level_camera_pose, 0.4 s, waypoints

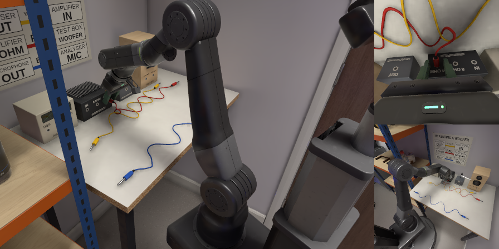R -270 520 911, -41 88 23, -51 -1 -86, 35. Camera 573, 4 56 83, 100 -7 0
R433630478459588523449499414035

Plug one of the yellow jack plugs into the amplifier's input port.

R438624480460588527443500418035
